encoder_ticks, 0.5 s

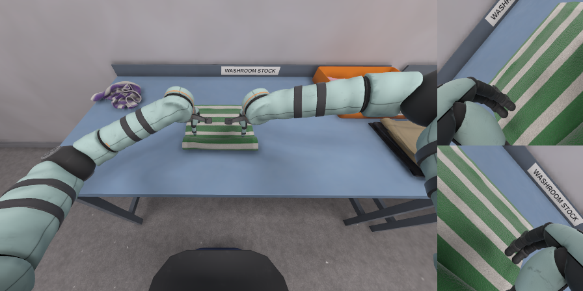R joints 107 50 -99 101 77 -72 111, 593 -94 864, 0 0 -100, 100 -3 0, 52, tips 13 7 105, 18 72 106, 3 72 105. L joints 71 39 -48 99 70 -104 93, 600 89 865, 0 0 -100, -100 3 0, 53, tips 12 -6 104, 18 -72 106, 3 -72 105. Torso joints 172. Base. Head 0 40. Camera 192 0 1279, 60 0 -80, 0 -100 0
3263,2616,921,3201,2929,1230,3308,52,13,7,105,18,72,106,3,72,105,2852,2492,1499,3172,2840,861,3106,53,12,-6,104,18,-72,106,3,-72,105,172,0,0,2048,2048,2504

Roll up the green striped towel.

3237,2631,897,3370,2694,1068,3589,52,13,7,105,18,72,106,3,72,105,2768,2527,1470,3348,2603,880,3200,53,12,-6,104,18,-72,106,3,-72,105,172,0,0,2048,2047,2504
